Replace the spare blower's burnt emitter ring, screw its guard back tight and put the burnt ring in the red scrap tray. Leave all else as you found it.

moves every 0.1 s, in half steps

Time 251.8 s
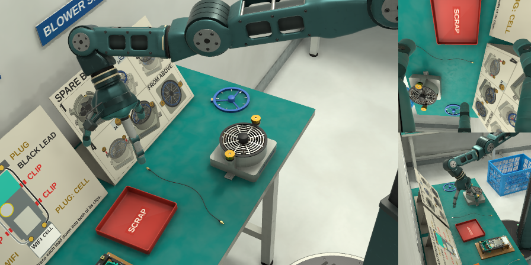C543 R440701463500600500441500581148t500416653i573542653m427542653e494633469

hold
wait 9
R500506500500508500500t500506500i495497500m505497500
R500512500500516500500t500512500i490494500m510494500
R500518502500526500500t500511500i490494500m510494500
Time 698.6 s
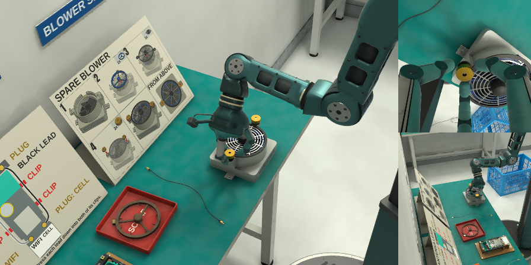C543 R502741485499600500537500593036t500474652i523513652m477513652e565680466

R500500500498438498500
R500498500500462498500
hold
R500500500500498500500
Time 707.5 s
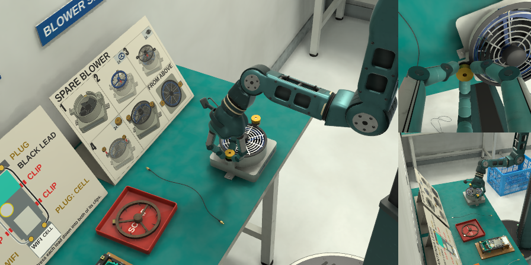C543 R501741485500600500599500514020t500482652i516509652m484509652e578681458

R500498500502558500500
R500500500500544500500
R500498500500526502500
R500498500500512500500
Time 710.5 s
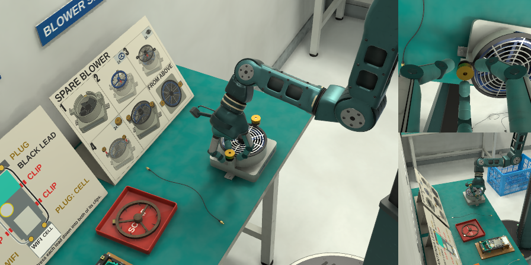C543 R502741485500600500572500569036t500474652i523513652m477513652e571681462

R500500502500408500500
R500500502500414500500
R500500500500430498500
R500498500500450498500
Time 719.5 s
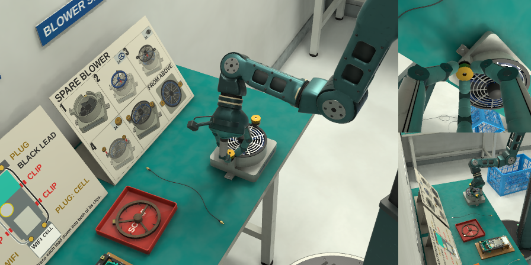C543 R502741485500600500538500592021t500481652i516509653m484509652e563680467

R502500500500566500500
R502500500500566500500t500511495i485491492m512493493
R500500500500564500500t500512494i484490491m514492492
R500500500502564500500t500514494i482489490m515491492
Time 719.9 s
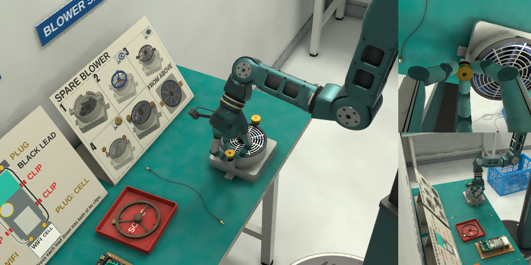C543 R502741485500600499577500564020t500481652i516509653m484509652e570681462

R500500500502566502500t500512495i485491492m513493493
R500500500500566502500t500510496i487492493m511494494
R500500500500566500500i487492493
R500500500500566500500i488492494m510494495
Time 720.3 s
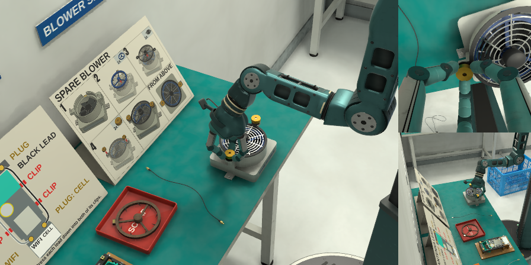C543 R502741485500600500598500520021t500481652i516509653m484509652e577681458

R500500500502564500500i488492494
R500500500502556500500i488492494
R502500500500544502500
R502500500500528502500
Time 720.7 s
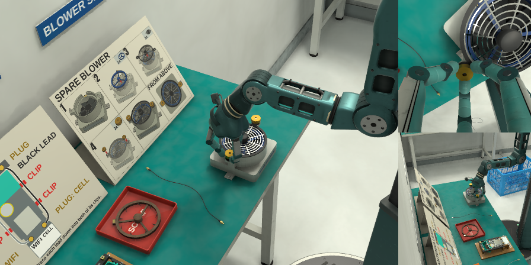C543 R502741485499600500598501483021t500481652i516509653m484509652e580681457

R500500500
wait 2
Rt500507497i491494496m508495496
Rt500502499i497498499m502499499
Rt500499500i501500500m499500500
Rt500499500i501501500m499501500
Rt500498500i501501500m499501500
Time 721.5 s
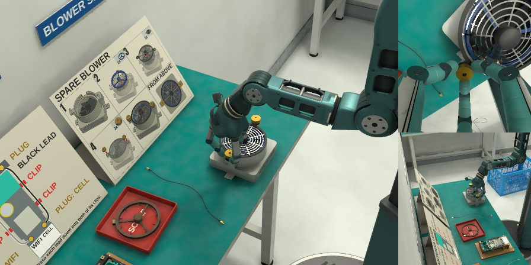C543 R502741485499600501598501480024t500480653i517510653m482510652e581681457

Rt500498500i502501500m498501500
Rt500494500i506503500m495503500
Ri505503499
hold
hold
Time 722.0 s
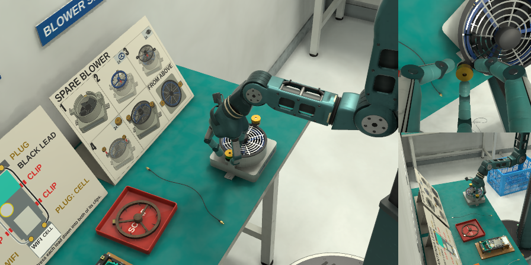C543 R502741485499600501598501480036t500474653i523513652m477513652e581681457

R500500500500496500500
R502500500500480498500
R502500500500460498500
R500500500500434500500
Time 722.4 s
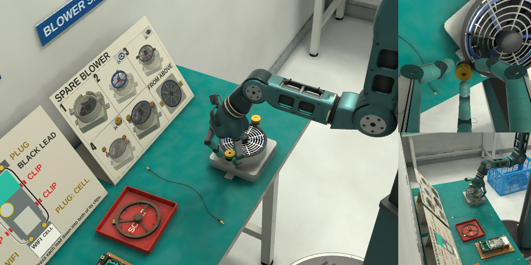C543 R502741485500600501600500495037t500473653i523513652m477513652e580681457

R498500500498416500500
R498500500498410500500
R498500502500408500500
R500500502500408500500
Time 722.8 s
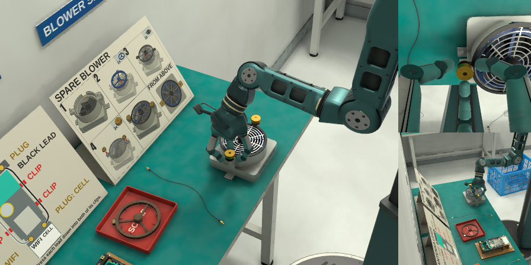C543 R502741485500600500583500556037t500473653i523513652m477513652e573681460

R500500500500408500500
R500500500500408500500
R498500500498412500500
R498500500498428498500
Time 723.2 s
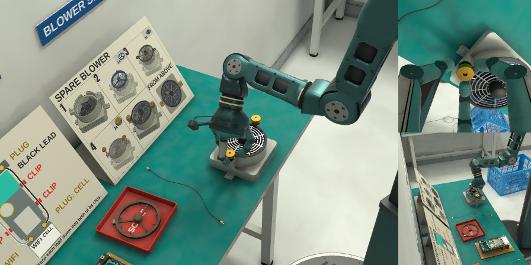C543 R502741485499600500530500595037t500473653i523513652m477513652e563680467

R500500500500450498500
R500500500500474498500
hold
hold
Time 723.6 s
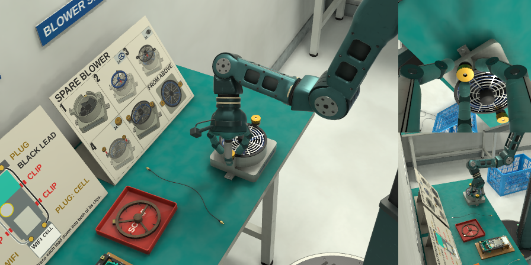C543 R502741485500600500506501600037t500473653i523513652m477513652e559679469

Rt500504500i497498500m503498500
Rt500506500i496498500m504498500
Ri496498500m504498500
Rt500505500i496498500m504498500
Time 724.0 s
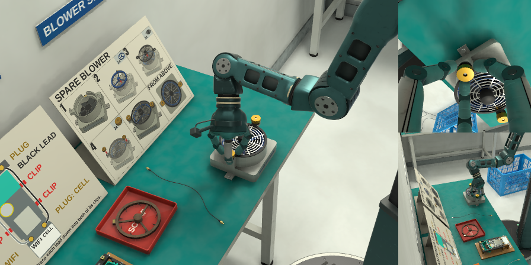C543 R502741485500600499507501600029t500479653i520512652m480511652e559679469

Rt500505500i496498500m504498500
Rt500505500i496498500m504498500
Rt500501500i496497500m501500500
Rt500504498i495497498m505497498
Rt500509495i489494494m511493494
Rt500512494i486492492m515491492
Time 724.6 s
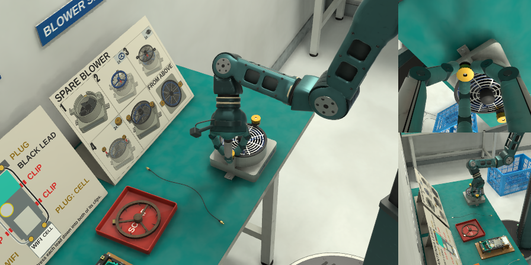C543 R502741485500600500507500600021t500482653i517510653m483510653e559679469

R502500500500504500500t500510496i489494494m512493494
R502498500500514500500t500509496
R500498502500530500500
R502500502500546500500t500510496i488493494m512493494
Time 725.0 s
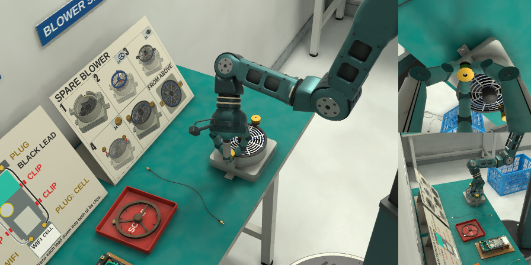C543 R502741485500600499518501598020t500483652i516509652m484509652e561679468

R502498500500560502500t500510495
R502498500502566500500t500511495i487493493m513492493
R502500502500566500500t500512494i485491492m514491492
R502500502500566500500t500513494i484491491m515491491
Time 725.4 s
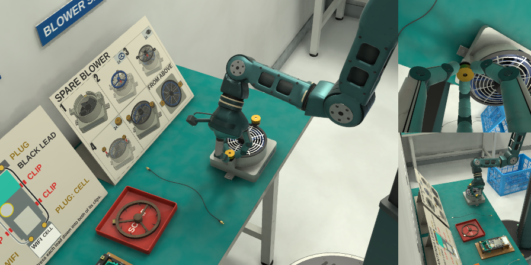C543 R502741485500600500555500584020t500483652i516509652m484509652e568681464

R502498500502566500500
R502498500502566500500
R502498500500566502500i485491491
R502498500500566502500
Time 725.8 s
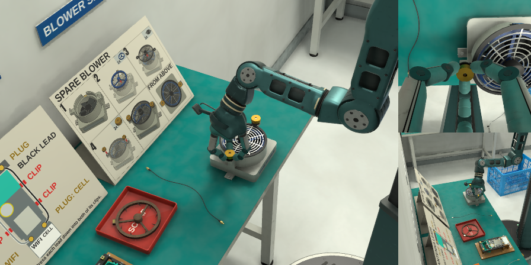C543 R501741485500600500590500543020t500483652i516509652m484509652e574681460

R502498500502566500500
R502498500502566500500
R502498500502562500500
R502498500500550500500
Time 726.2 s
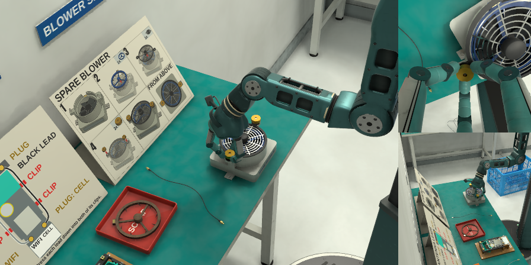C543 R501741485500600500600500497020t500483652i516509652m484509652e579681457

R502498500500536500500
R502498498502520500500
hold
hold
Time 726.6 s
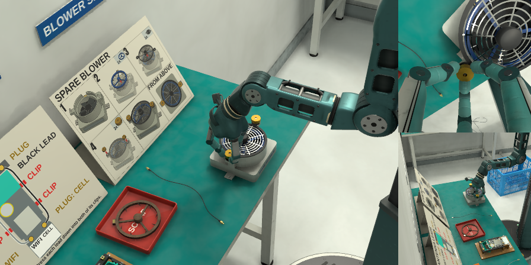C543 R501741485500600501598500480020t500483652i516509652m484509652e580681457

R502498500500500500500i486491492m514491493
Rt500506498i493496497m507496497
Rt500499500i500500501m501500500
Ri501501500m499500500
Rt500499499i501501499m499501499
Rt500499499i502501499m498501499
Rt500497500i503502500m497502500
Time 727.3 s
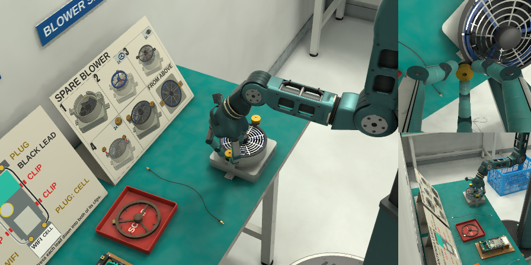C543 R502741485500600500598500480024t500480653i518510652m482510652e580681457

Rt500493500i505503500m495503500
hold
Rt500497500
Rm499501501
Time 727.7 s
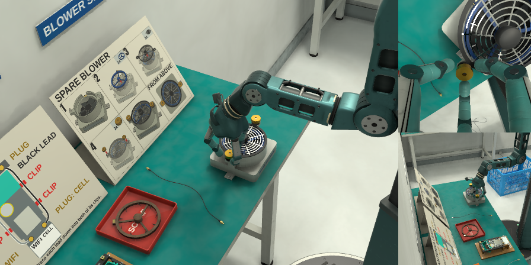C543 R502741485500600501598500480036t500473653i523513652m478513652e580681457

R500500500500488500500
R500500500500470500500
R500500500500446500500
R500500500500424500500
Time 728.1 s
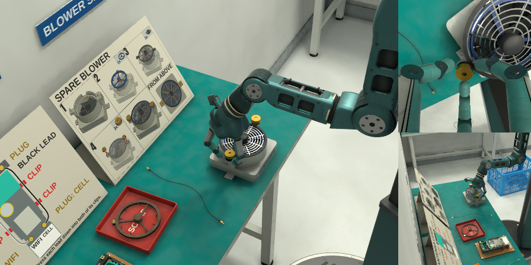C543 R502741485500600501600500495037t500474653i523513652m477513653e579681457

R500500500500412500500
R500500502500408500500
R498500502498408500500
R498500502498408500500
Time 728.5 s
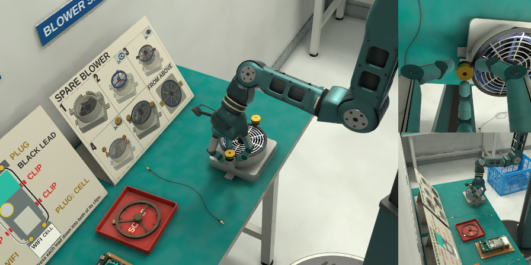C543 R502741485499600500578500563037t500474653i523513652m477513653e572681461

R500500502500408500500
R500500502500408498500
R498500500500420498500
R498500500500440500500
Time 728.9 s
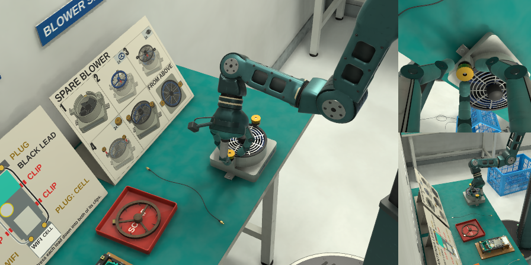C543 R502741485499600500530500596037t500474653i523513652m477513653e562680467

R500500500500462500500
R500500500500484498500
R502500500
hold
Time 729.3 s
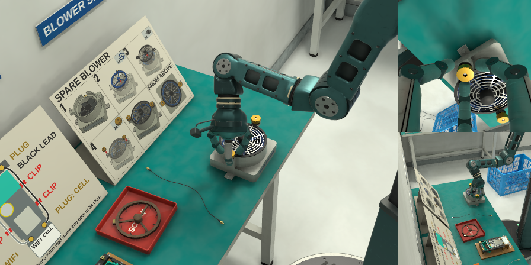C543 R502741485500600500507500600037t500474653i523513652m477513653e559679469

Rt500501500m501499500
Rt500505500i496498501m505497500
Rt500505500
Rt500505500i496498500m505497500
Rt500505500i495497500m505497500
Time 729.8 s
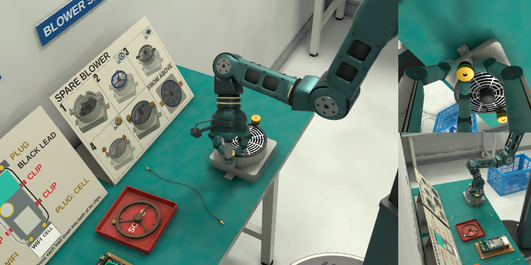C543 R502741485500600500507500600027t500479653i520511653m482511653e560679469

Rt500505500i495497500m505497500
Rt500501500i495497500m505497500
Rt500504498i495497497m505497497
Rt500509495i489494493m511493493
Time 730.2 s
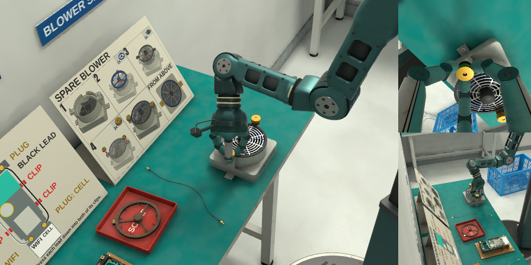C543 R502741485500600500507500600022t500481653i517510653m484509653e560679469

Rt500514493i484491490m517490489
Ri483490491
R500498500500508500500i484491491
R500498500500522500500
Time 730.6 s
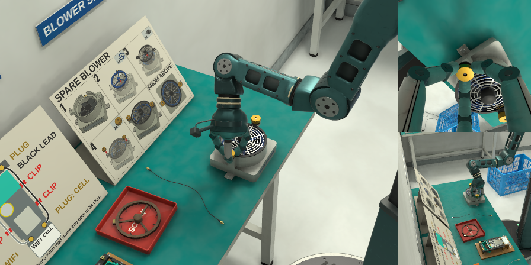C543 R502741485500600500511500599020t500482652i517510652m485509652e560679468

R500498500500538500500
R500498500500554502500
R500498500500562502500
R500498500500566500500
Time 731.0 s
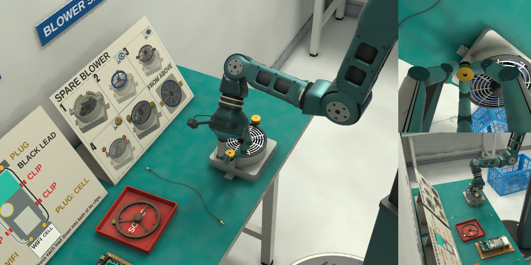C543 R502741485500600500549500587020t500482652i517510652m485509652e565680465

R500498500500566500500
R500498500502564500500
R500498500502564502500
R500498500500566502500
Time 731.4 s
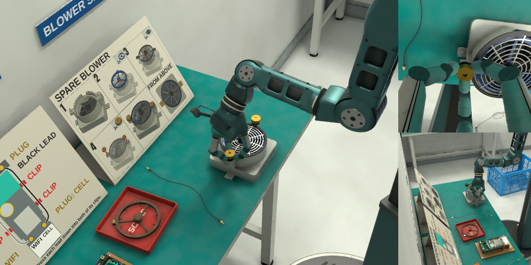C543 R502741485500600500581500559020t500482652i516510652m485509652e572681461

R500498500500566500500
R500498500500564500500
R500498500502564500500
R500498500502566500500
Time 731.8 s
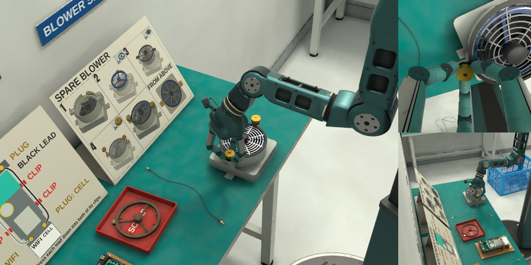C543 R502741485500600500600500508020t500482652i516509652m485509652e578681458

R500498500500558502500
R500498500500544502500
R500498500500526500500
hold
